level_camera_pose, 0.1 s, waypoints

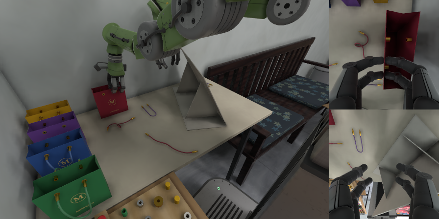R 18 282 769, 20 95 -24, 76 1 65, 65, tips 18 -45 147, 18 36 147, -18 35 147, -18 -38 147. L -244 381 671, -15 98 -10, -52 0 86, 0, tips 19 9 131, 18 -7 131, -18 -7 132, -18 8 132. Base. Camera 509, -1 59 81, 100 2 0
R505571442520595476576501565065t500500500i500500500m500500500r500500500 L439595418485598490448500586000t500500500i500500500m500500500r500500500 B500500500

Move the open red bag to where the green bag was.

R504571442520595476576501565046t500509500i500488500m500488500r500512500 Lt500500499i500501499m500502498r500498498 B499500500
